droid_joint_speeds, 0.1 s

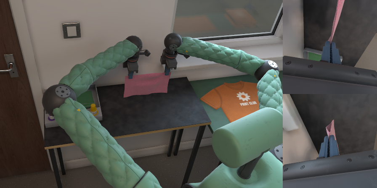R joints 94 44 -79 104 -91 101 -16, 789 -202 201, 10 -3 -99, -96 27 -10, 2. L joints 112 24 -105 90 105 -80 -42, 843 -9 201, 10 -3 -99, -96 26 -11, 2. Torso joints 521. Base. Camera -204 567 1188, 62 -39 -68, -48 -88 7

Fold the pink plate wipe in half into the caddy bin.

[0.02, -0.40, -0.05, -0.29, -0.16, -0.08, 0.09, 0.97, 0.00, 0.26, -0.06, -0.05, -0.11, 0.11, -0.30, 0.98, 0.003, 0.000, 0.000, 0.00]
